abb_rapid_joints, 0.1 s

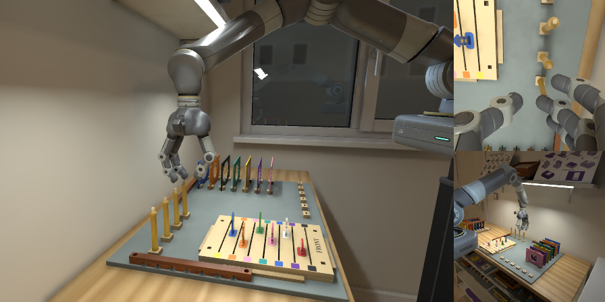R joints 20 55 28 73 -45 69 6, 729 -46 160, -1 0 -100, 97 -24 -1, 17, tips 0 -21 176, 30 37 178, 0 19 178, -30 37 178. Torso joints 834. Base. Camera 652 612 361, -3 -98 -21, -100 3 1
MoveAbsJ [20.1,54.8,27.5,73.4,-45.2,68.5,6.3], vmax, fine, tool0;
g_MoveTo 16.7;
Set_thumb [0.0,-20.9,175.6];
Set_index [30.3,36.6,178.4];
Set_middle [0.0,19.1,177.6];
Set_ring [-30.3,36.6,178.4];
Set_torso [834.2];
Set_base [0.0,0.0,0.0];

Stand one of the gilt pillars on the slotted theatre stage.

MoveAbsJ [19.8,57.3,26.7,67.7,-45.7,71.2,2.9], vmax, fine, tool0;
g_MoveTo 16.3;
Set_thumb [0.0,-20.9,175.7];
Set_index [30.3,36.7,178.4];
Set_middle [0.0,19.0,177.6];
Set_ring [-30.3,36.7,178.4];
